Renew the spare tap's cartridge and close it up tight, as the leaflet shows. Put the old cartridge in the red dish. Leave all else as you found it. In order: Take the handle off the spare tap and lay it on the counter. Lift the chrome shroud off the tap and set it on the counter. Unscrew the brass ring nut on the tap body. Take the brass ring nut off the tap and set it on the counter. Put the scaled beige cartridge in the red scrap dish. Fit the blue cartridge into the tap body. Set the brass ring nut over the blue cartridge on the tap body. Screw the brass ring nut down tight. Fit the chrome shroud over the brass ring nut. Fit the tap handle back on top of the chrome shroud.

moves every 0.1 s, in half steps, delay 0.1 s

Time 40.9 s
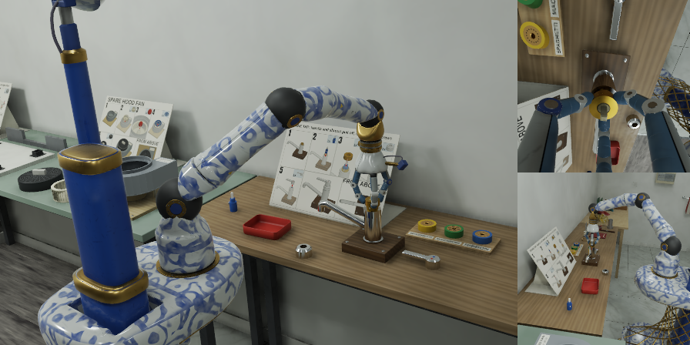C519 R564673667500600499412499453033t500475646i522512646m479513646e507588614

R499456499
R496442499
R493440496t500526487i469480479m529481479
R486450492503504494500t500529485i466479476m533479476
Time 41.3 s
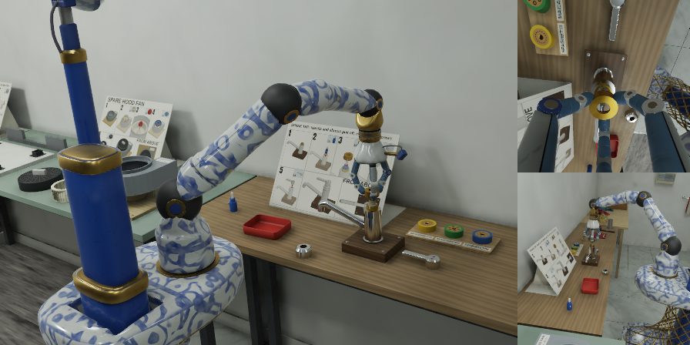C519 R563665667500600499412500453033t500475646i521512646m479513646e505585614

R474464486508512486500t500532482i463477471m536477471
R457482478512520476500t500533481i461476469m537477469
R444498471518528470500
R437518467521534470500
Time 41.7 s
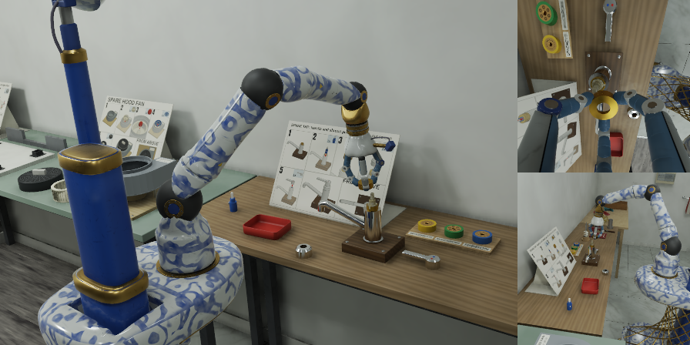C519 R557659664513599505408514463033t500475646i521512646m480513645e494574609

R436534466519536477500
R442550468515538490500
R447564471511538503500
R456580477505536518500m536476470
